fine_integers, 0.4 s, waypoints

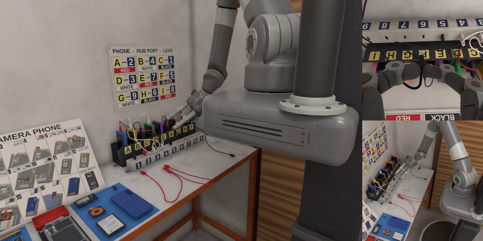R 582 -261 960, 59 0 -81, 7 100 5, 1, tips 0 -15 157, 30 125 157, 0 9 160, -30 124 157. Base. Camera -153 535 1267, 68 -68 -27, -72 -70 -4
58221,-26130,95964,1154,25128,389,91,0,-1512,15738,3034,12461,15709,0,909,16005,-3034,12437,15732,0,0,0

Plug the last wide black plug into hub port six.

58460,-25970,95462,802,24995,432,56,0,-309,14961,3034,12609,15557,0,-1169,14610,-3034,12660,15569,44,-2,6
